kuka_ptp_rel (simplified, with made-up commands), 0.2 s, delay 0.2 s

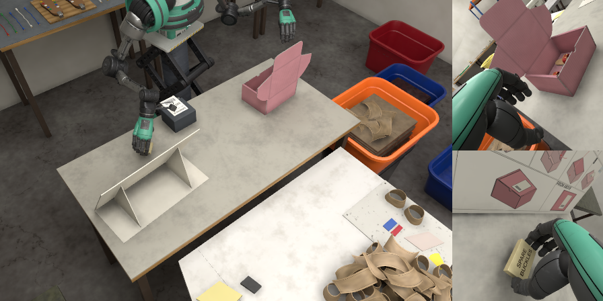R joints -18 30 33 114 7 -83 37, 315 -573 38, -15 -10 -98, 56 -83 0, 55, tips 16 13 124, 20 83 125, 4 82 126, -12 78 122, -27 80 109. L joints 11 21 24 113 70 -92 -48, 452 285 162, 22 -26 -94, -60 73 -34, 52, tips 15 -13 124, 21 -80 126, 4 -80 125, -12 -81 121, -27 -82 109. Torso joints 286. Base. Camera 1252 -1293 1341, -38 53 -76, 81 59 1

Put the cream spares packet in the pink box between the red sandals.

R: PTP_REL {A1 1.81, A2 2.36, A3 -1.99, A4 4.48, A5 1.69, A6 -4.95, A7 0.54}
R: GRIP(40.1)
L: PTP_REL {A1 0.06, A2 0.03, A3 0.02, A4 0.03, A5 0.04, A6 -0.05, A7 0.06}
L: GRIP(52.5)
